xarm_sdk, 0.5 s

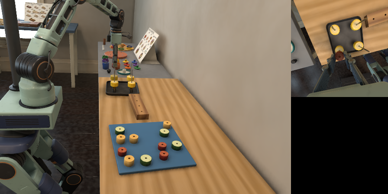R 372 446 156, 0 0 -100, 0 -100 0, 33. Base. Camera 278 -940 578, 20 89 -42, 98 -17 9
arm.set_servo_cartesian([371.8, 445.6, 156.0, 179.7, 0.2, -0.2])
arm.set_gripper_position(202)
base.move(0.0, 0.0, 0.0)

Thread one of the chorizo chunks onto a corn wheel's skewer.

arm.set_servo_cartesian([372.2, 445.4, 96.2, 179.8, 0.1, -0.2])
arm.set_gripper_position(143)
base.move(0.0, -0.1, 0.0)
